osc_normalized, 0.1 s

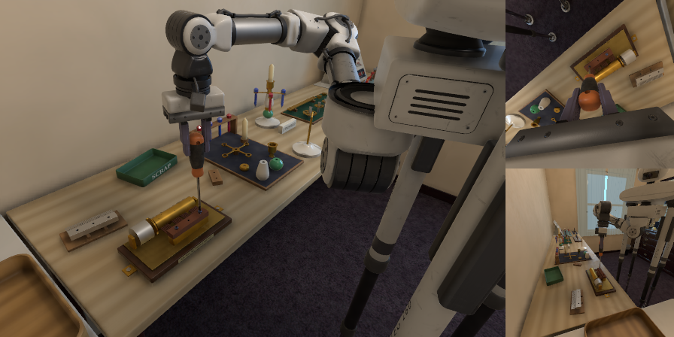R 557 -36 1041, 2 -2 -100, 68 73 0, 31. Base. Camera 277 458 1348, 25 -81 -54, -95 -32 5

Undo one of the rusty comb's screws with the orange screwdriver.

[0.001, 0.000, 0.000, 0.001, 0.005, -0.342, 0.98, 0.000, 0.000, 0.000]
